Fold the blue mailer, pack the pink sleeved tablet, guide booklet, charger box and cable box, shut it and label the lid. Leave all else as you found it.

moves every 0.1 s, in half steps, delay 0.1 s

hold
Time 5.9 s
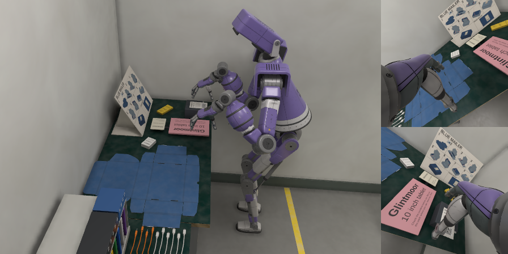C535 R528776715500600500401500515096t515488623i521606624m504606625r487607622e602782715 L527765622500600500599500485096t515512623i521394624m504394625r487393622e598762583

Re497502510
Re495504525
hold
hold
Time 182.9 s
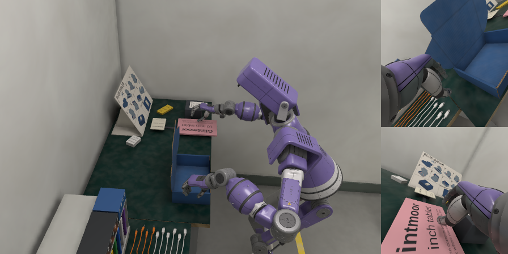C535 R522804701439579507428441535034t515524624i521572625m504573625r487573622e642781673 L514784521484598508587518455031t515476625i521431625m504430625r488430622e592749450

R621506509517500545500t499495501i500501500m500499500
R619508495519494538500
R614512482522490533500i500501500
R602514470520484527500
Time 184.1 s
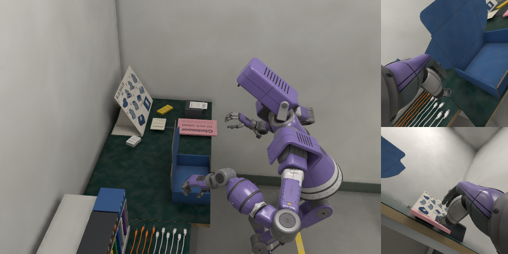C535 R569807691407537505463407502035t515522624i521572625m504572625r487573622e672769661 L514784521484598508587518455031t515476625i521431625m504430625r488430622e592749450

hold
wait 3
R492508503
R483518506501500502500
R471534508499498504500
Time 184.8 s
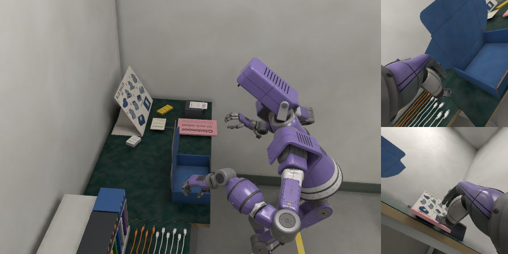C535 R569808692407537505463407502035t515522624i521572625m504572625r487573622e671770661 L514784521484598508587518454031t515476625i521431625m504430625r488430622e592749450

R459546510499496504500
R453542510
R449532507501498502500
R453518503
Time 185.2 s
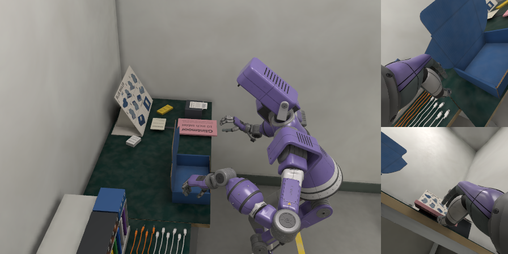C535 R561816693406534503466406502035t515522624i521572625m504572625r487573622e662778663 L514784521484598508587518455031t515476625i521431625m504430625r488430622e592749450

R456506502
R463500502
R471500501
R485500501
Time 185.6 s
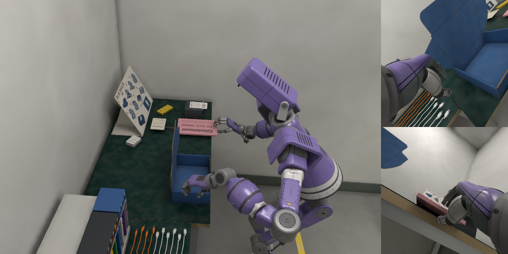C535 R551818694406534503466406501035t515522624i521572625m504572625r487573622e655782665 L514784521484598508587518455031t515476625i521431625m504430625r488430622e592749450

hold
hold
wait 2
Rt500504500i500496500m500496500r500495500
hold
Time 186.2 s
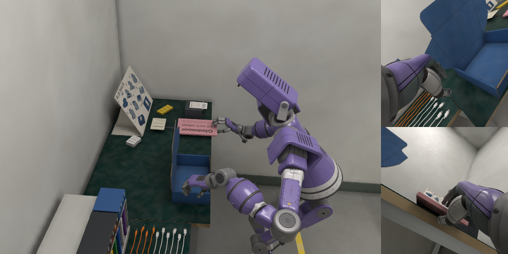C535 R550818694406534503466406501035t515522624i521572625m504572625r487573622e653782665 L514784521484598508587518455031t515476625i521431625m504430625r488430622e592749450

Rt500504500i500496500m500496500r500495500
Rt500504500i500496500m500496500r500495500
Ri500496500m500496500r500495500
Rt500503500i500496500m500496500r500495500
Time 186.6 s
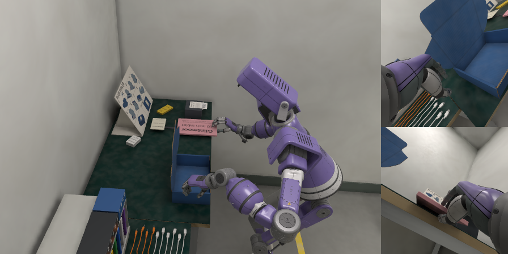C535 R550818694406534503466406501025t515527624i521567625m504567625r487566622e653782665 L514784521484598508587518455031t515476625i521431625m504430625r488430622e592749450

Rt500504500i500496500m500496500r500495500
Ri500496500m500496500r500495500
Rt500504500i500496500m500496500r500494500
Rt500504500i500496500m500496500r500494500
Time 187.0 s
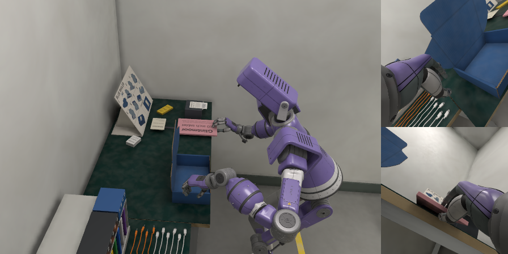C535 R550818694406534503466406501016t515531624i521562625m504562625r487560622e653782665 L514784521484598508587518455031t515476625i521431625m504430625r488430622e592749450

Rt500504500i500496500m500495500r500500499
Rt500502500i500495500m500495500
Rt501508498i500496499m500498499r501497499
Rt503525489i499487494m500494496r501497499
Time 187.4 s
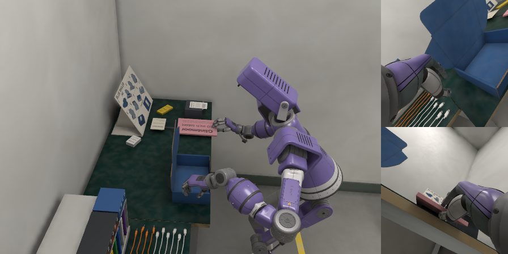C535 R550818694406534503466406501010t515533625i521559626m504558626r487558621e654782665 L514784521484598508587518455031t515476625i521431625m504430625r488430622e592749450

Rt505539479i499479489m500489494r501495498
Rt506541476i499476487m501487493r501494497
Rt506540477i500476488m501486493
Rr500495498
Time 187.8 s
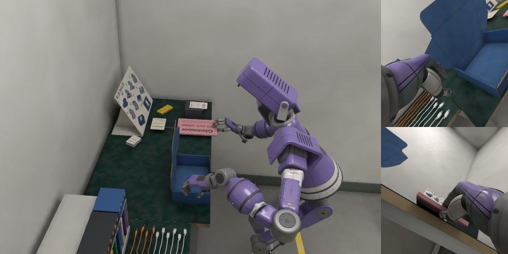C535 R549818694406534503466406501006t515536624i518557624m504558625r488557621e653783665 L514784521484598508587518455031t515476625i521431625m504430625r488430622e592749450

hold
hold
R498488501
R496474499
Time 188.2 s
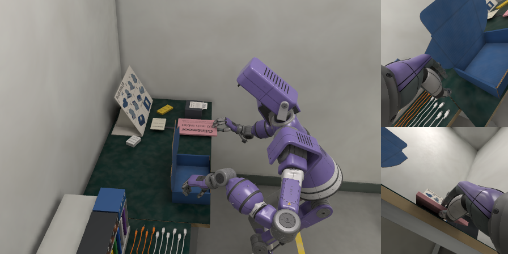C535 R550818694406533503467406501006t516536624i521557625m504558625r487557621e653783665 L514784521484598508587518455031t515476625i521431625m504430625r488430622e592749450

R494452500
R490436501499500498500
R482420502499500492500
R473410501499500485500
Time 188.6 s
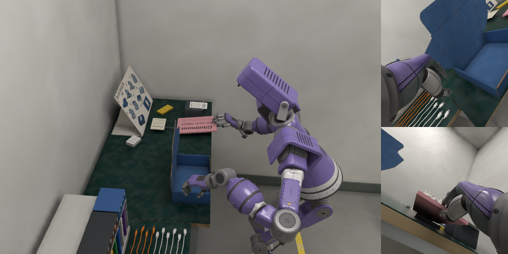C535 R548807694406535503465406501005t516537623i522557625m504557625r487557621e657779667 L514784521484598508587518454031t515476625i521431625m504430625r488430622e592749450

R466410499501492483500
R461414498499484485500
R459424497501470489500t504537479i498475488r501493497
R458432495501458496500
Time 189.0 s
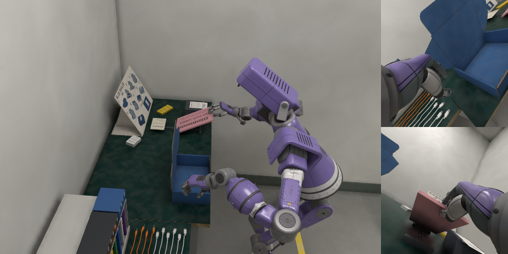C535 R540790694411546496454411498004t516538623i522558625m504558625r487557621e659766675 L514784521484598508587518455031t515476625i521431625m504430625r488430622e592749450

R455434492501450497500
R453436493501450497500t503536479i499473486r501496499
R453436491501450497500
R452440491501450496500
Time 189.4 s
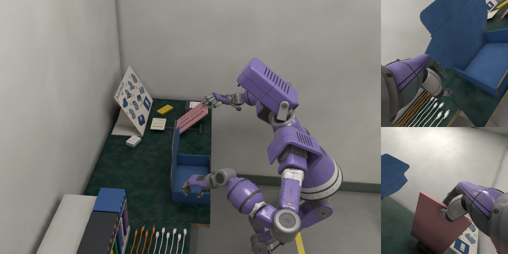C535 R531777691420549467455413480003t518540622i521560626m504556624r488554620e645747691 L514784521484598508587518454031t515476625i521431625m504430625r488430622e592749450

R462442488501450496500t500535480i498471485
R473446484499450498500t499533481i498470484r500496498
R485452482500452500500
R492456477501452502500
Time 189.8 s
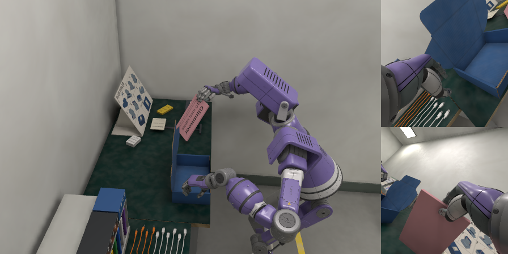C535 R525766687439552440462415464003t519541622i521561626m504557625r488554621e624736697 L514784521484598508587518455031t515476625i521431625m504430625r488430622e592749450

R495460474501452502500
R497460472499450503500t498532482i499469484m501487493
R495460472499450503500
R497462472500450500500
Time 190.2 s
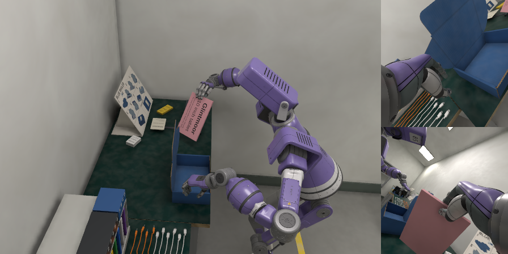C535 R525757681464553423478415452003t519541622i520561626m505557625r488554620e604727696 L514784521484598508587518455031t515476625i521431625m504430625r488430622e592749450

R496464463500454500500t496532482
R495468449499460503500
R496476427497470503500e480488492
R499482405498478501500e507486502
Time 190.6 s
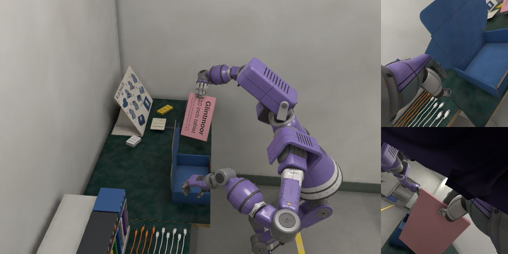C535 R525751672490554416494416447003t519541622i520561626m506557625r488554620e587724691 L514784521484598508587518455031t515476625i521431625m504430625r488430622e592749450

R501486396498482501500e513482502
R501486396498484501500t495531483i499468483
R497490393496486501500
R495490394496486501500
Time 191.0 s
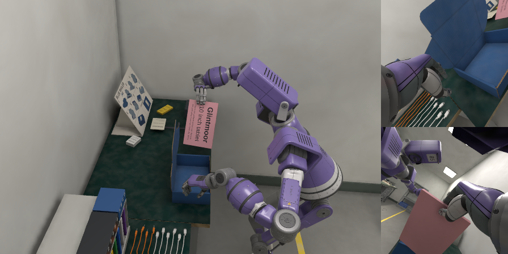C535 R525749649502554416501416446003t519540622i521560626m506557625r488554620e587720691 L514784521484598508587518454031t515476625i521431625m504430625r488430622e592749450

R494494394
R491498393498496501500
R491502393t494531483i498469483m499486492
R489504394
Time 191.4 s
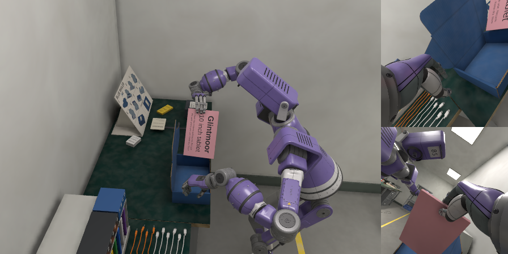C535 R524748627507554416504416446003t519540622i521560626m506557625r487554620e583717688 L514784521484598508587518455031t515476625i521431625m504430625r488430622e592749450

R489504400
R489504411496500501500
R491502436t494531483r501495498
R495500460e484506491
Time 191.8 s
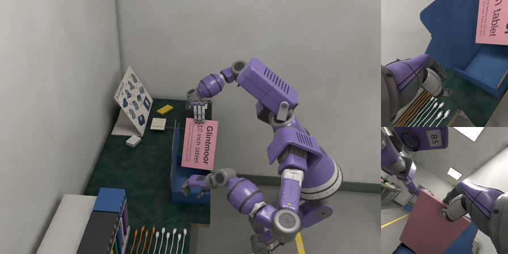C535 R522749607508553416505415447003t518540622i521560626m504557625r487555621e576714683 L514784521484598508587518455031t515476625i521431625m504430625r488430622e592749450

R499498484e498508501
hold
hold
R500498500
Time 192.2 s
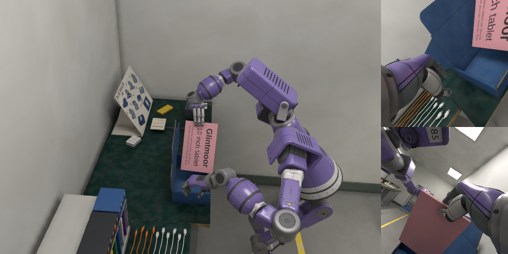C535 R521750604507553416505415447004t518540622i521560626m504557625r488555621e574715682 L514784521484598508587518454031t515476625i521431625m504430625r488430622e592749450

hold
hold
hold
R502496499
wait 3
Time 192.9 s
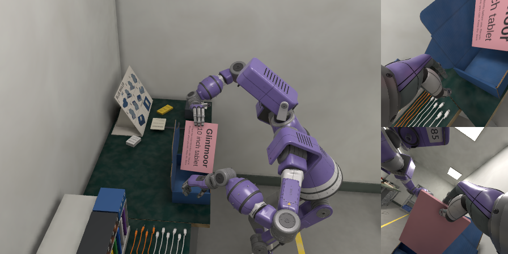C535 R521749603507553416505415447004t518540622i521560626m504557625r488555621e574715682 L514784521484598508587518455031t515476625i521431625m504430625r488430622e592749450

R494502489498498501500 Lt500505500i500494500m500494500r500495500
R490508476496496501500 Lt500511500i500489500m500489500r500489500
R481514456497492503500i498468482m501485491 Lt500516500i500484500m500484500r500486500
R474520443497490503500 Lt500518500i500483500m500483500r500484500
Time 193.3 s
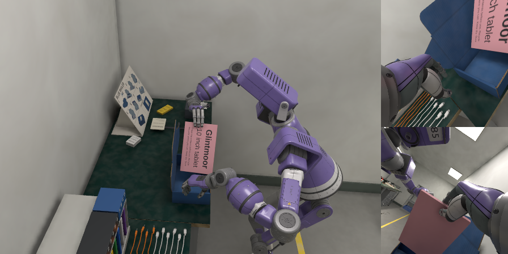C535 R520750601508553416506415447004t518540622i521560626m504557625r488555621e571715681 L514784521484598508587518455041t515481625i521425625m504425625r488425622e592749450

R472526436497488503500 Lt500518500i500483500m500483500r500482500
R474530437497488503500 Lt500518499i500485500m500483500r500482500
R478540448499492503500 Lt500515498i500489499m500485500r500485499
R485552461 Li500492498
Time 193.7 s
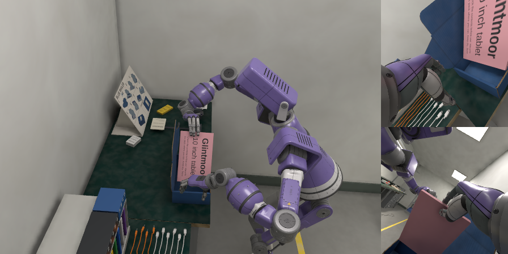C535 R515756588514553416512415449003t517540622i521560626m501556625r488555621e559719670 L514784521484598508587518455086t515504625i521402626m504403625r488402622e592749450

R490564472498500501500 Lr500496500
R493568479 L501500502
R496560489498502501500e489544485 L504500511
R498550501498504501500e500542500 L507502525501498502500
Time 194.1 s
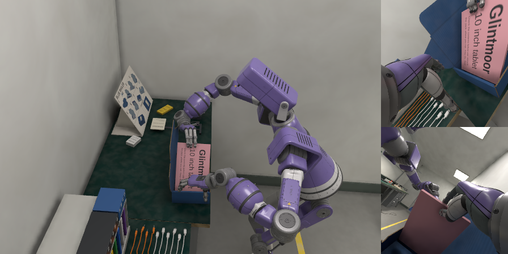C535 R512767582515553416514415449003t517540622i521560626m501556625r488555621e553727662 L514784521484598508587518454096t515512623i521395624m504394625r487393622e592749450

R499542517497508499500e511534513 L509504550502496506500
R501544529497512497500 L507508571503494508500
R505550539497516497500 L497514598505492509500
R505556540497518499500 L488518614505492509500
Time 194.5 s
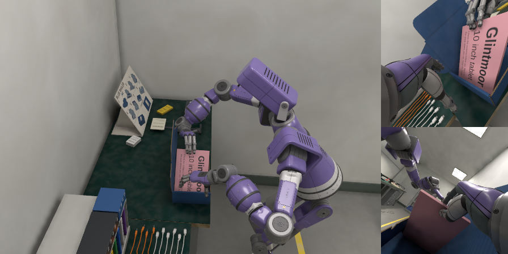C535 R512779584511552415510415449004t516539623i521559625m501556624r488555621e554734664 L515785531481598509588521457096t515512623i521395624m504394625r488393622e587759455

R507560540499518498500t496535481i498471484m504485491r501495498 L497520632504490511500
R507554538503516497500 L512516640504490511500
R505542528508512497500i498474485m502487492 L534510636504490511500e454576632
R503528516508508499500t498539479i498476486m498492496 L550506633504490511500e467564634
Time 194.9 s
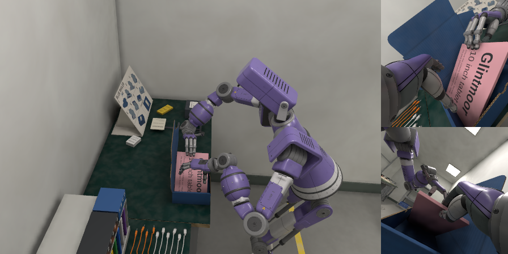C535 R513790593502552414502414448004t515535624i521555624m507555623r488555621e558740669 L514789557473596511589529464096t515512623i521395624m504394625r488393622e573781479

R503516508506506500500 L560500619505490515500e484554628
Ri498477487m500491495 L563496597505490520500e503544609
L559490567507486533500e521536573
L553482543510484547500e533530542
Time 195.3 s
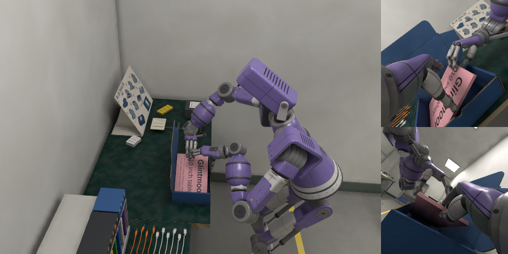C535 R513794595499555417499417445005t513534624i521554623m505554623r488554621e560741671 L526789582463592511588539472096t515512623i521394624m504394625r488393622e570793504

Rm499492496 L548476522511482557500e537524521
L544474512510482560500e532520514
L536480517509482558500e524516521
L528486526509482556500e517512532
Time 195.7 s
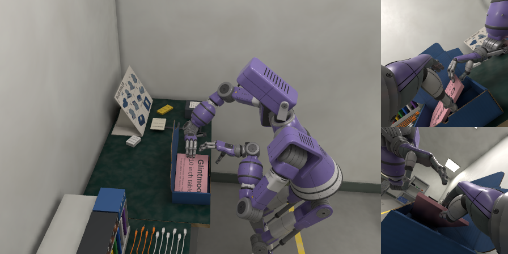C535 R513794595499555417499417445005t513534624i521554623m504554623r488554621e560741670 L535784589430570511569571487096t515512623i521394624m504393625r488393622e577799512

Rt501540478i498478488m501491496r500495498 L520490529507484551500e510508535
L516492522505488540500
R500500500501500502500 L508494512503494522500
L503498503
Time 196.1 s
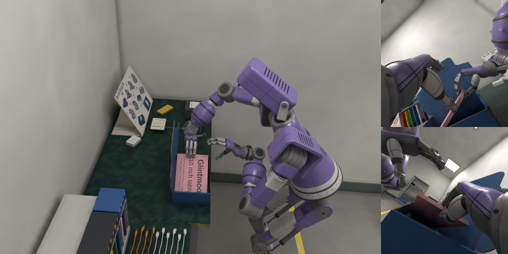C535 R513794595499555417499417445005t513534624i521554623m504554623r488554621e560740670 L539780594409540504540592498096t515512623i521394624m504394625r488393622e579801518

hold
L500502500500500500500
hold
hold
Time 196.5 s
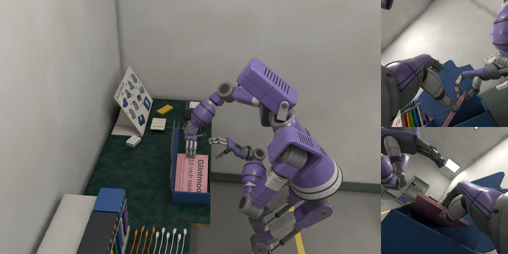C535 R513794595499555417499417445005t513534624i521554623m505554623r487554621e560740670 L540780594407538504538593499096t515512623i521394624m504394625r488393622e579801519

R499500498503500501500t502541478m500492496r501495498
hold
hold
hold
hold
hold
hold
Rt503541477
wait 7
Rt504542477i498479489m501493497r501494497
hold
hold
hold
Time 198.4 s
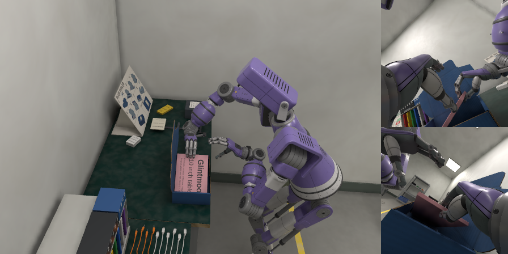C535 R513794595499556417500417444005t514534624i521554623m505554623r488554621e560740670 L540780594407538504538593499096t515512623i521394624m504394625r488393622e579801519

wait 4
Rt505542476m500494498
hold
L496500499
R496500499 L489504498
L480510498
L470518498500498500500
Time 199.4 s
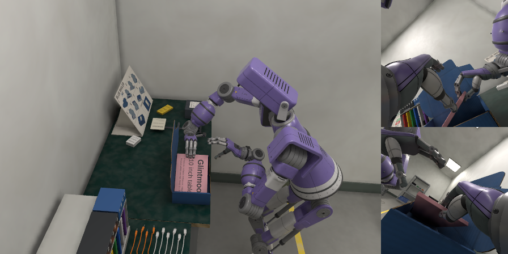C535 R513794595499556417500417444005t515534624i521554624m505555624r488554621e560740670 L538780594407538504538593499096t515512623i521394624m504394625r488393622e579801519

L461520498
L464518500
L470514500
L478510499e487494498
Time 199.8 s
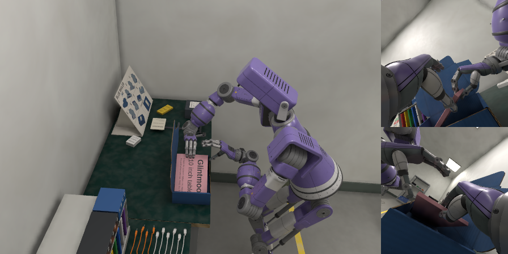C535 R512794595499556417500417444005t515534624i521554624m505555624r488554621e559740670 L531784594407538503538593499096t515512623i521394624m504394625r488393622e577800517

L485506499
L494504500
Lt500499500
hold
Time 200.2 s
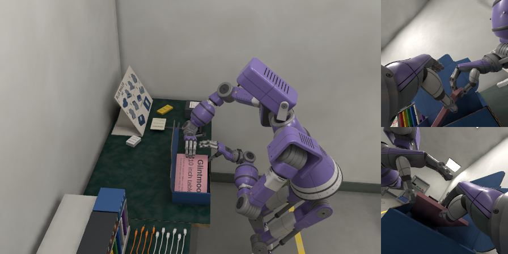C535 R512794595499556417500417444005t515534624i521554624m505555624r488554621e559740670 L528785594407538503538593499096t515513623i521394624m504394625r488393622e575799517

hold
Rt506542475i498479489
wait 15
Ri499480490
hold
hold
hold
hold
hold
hold
hold
Rt506540478i500482491m500495498 L498500501500498500500
Rt502519493i500491497m500498499r500497499 L494500502
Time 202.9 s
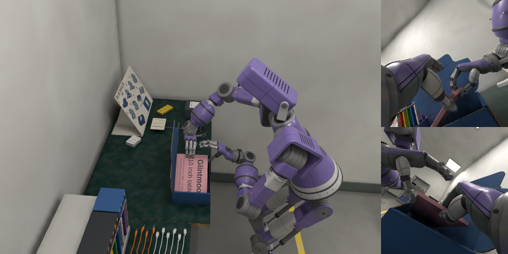C535 R512794595499556417500417444005t515535624i520554624m505555624r488554621e559740670 L528785594407538503538593499096t515512623i521394624m504394625r488393622e576799517

Rt500499500i499500500m500501500r500501500
Rt500499500i500501500
R499500498499500498500t500499500i500502500m500502500r500502500
Rt500500499i500503500m500503500r500503500
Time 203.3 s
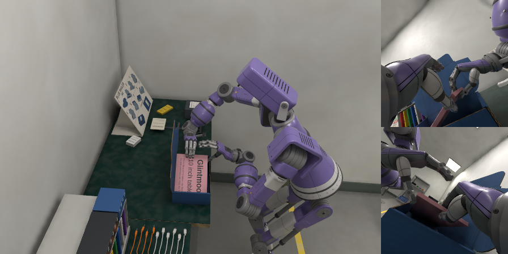C535 R512794595498556417500417444009t515531625i520555624m505556624r488555621e559740670 L528785594407538502538593499096t515513622i521394624m504394625r488393622e575799517

R500500500t500498499i500504500m500504500r500504500
Rt500496500i500506501m500506501r500508500
Rt501497500i501505501m499505501r500507501 Lt500498500
Ri501504501m499504501
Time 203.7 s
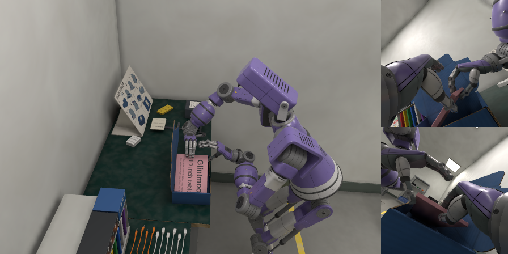C535 R512794595499556417499417444018t514528624i520561624m505561625r488562621e559741670 L528785594407538502538593499096t516514622i521394624m504394625r488393622e575799517

Rt500501500 Lt499496501
Ri501502500 Lt499496501
Rm500501500 Lt499495501
Rt500501500i500501500 Lt499494501
hold
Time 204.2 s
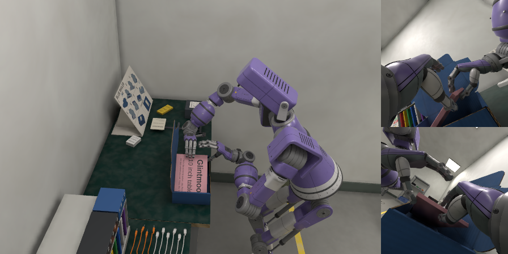C535 R512794595499556417499417444021t515528624i521564625m504564625r488564622e559741670 L528785594407538502538593499096t516511623i521394624m504394625r488393622e575799517

Lt498497500
hold
Lt498498501
hold
hold
hold
Lt498497500
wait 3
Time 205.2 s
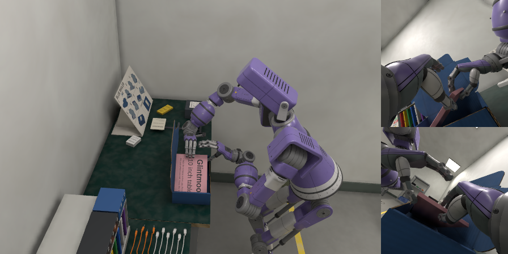C535 R512794595499556417499417444021t515529624i521565625m504565625r488564622e559741670 L528785594407538502538593499096t515510623i521394624m504394625r488393622e575799517

hold
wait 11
R499494511
R500488525
R501478540
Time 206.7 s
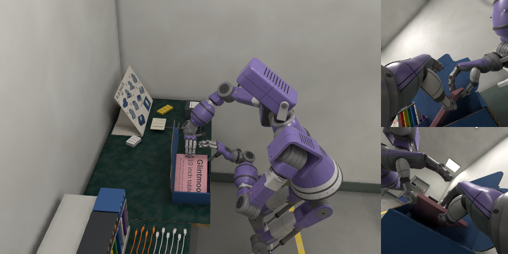C535 R512794596499556417499417444021t515529624i521565625m504565625r488564622e559740670 L527785594407537502537593499096t515510623i521394624m504394625r488393622e575799517

R502468554
R501458565 L500502500
R502454569 L501504502t499498500
R502462554 L502510506
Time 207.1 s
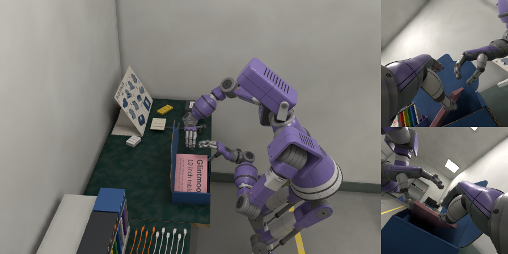C535 R513786608499556417499417444021t515529624i521565625m504565625r488565622e563736675 L527786594407537502537593499096t515510623i521394624m504394625r488393622e575799517

R502474535 L502514506
R499488517 L499520509500500494500
L493524511499500484500t499498501
R500500500 L482532510498500458500e505502515
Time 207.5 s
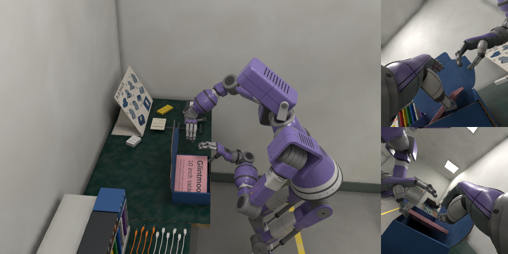C535 R513782615499556417499417444021t515529624i521565625m504565625r488565622e567732678 L527790596408540502540592499096t515510622i521394624m504394625r488393622e577800519

L472538510498500433500e501502523
L470548512498500427500e501502529
L474556511497502429500e500500532
L480562509498502444500t504505499e501500523
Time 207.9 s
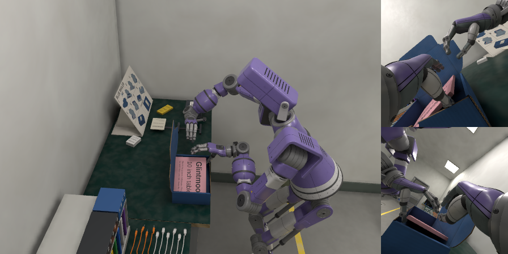C535 R513782615499556417499417444021t515529624i521565625m504565625r488565622e567732678 L523796598430572502572570499093t511502624i521394624m504393625r488393622e577800524

L484568508497500459500t507507499e505502515
L487572505495498474500t511508499e508504506
L491544505500498487500t507504499e505502502
L499528503502500493500
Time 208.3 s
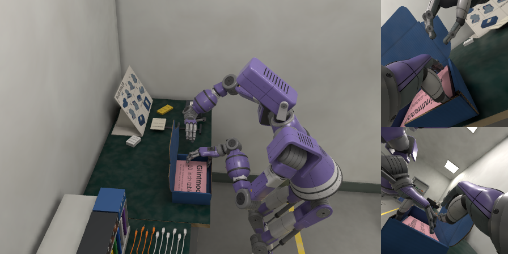C535 R512782615499556417499417444021t515529624i521565625m504565625r488565622e566732678 L521809600460592501592540497096t516510623i521394624m504393625r488393622e577800528

L501522502501500497500
L501524502500500500500
L501520502498500501500
L498514501499500490500
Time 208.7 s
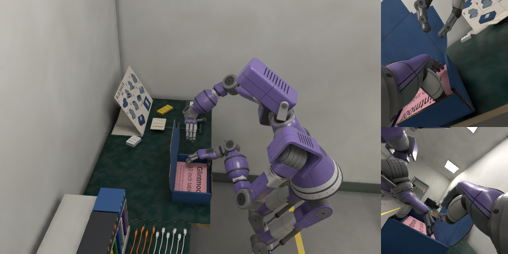C535 R513782615499556417499417444021t515529624i521565625m504565625r488565622e567732678 L521812600465593502593535498096t517511623i521394624m504393625r488393622e578800528

L496516499499498479500t501497501
L494516500500498475500
L492514501500500475500
L492510501500500475500t500497500
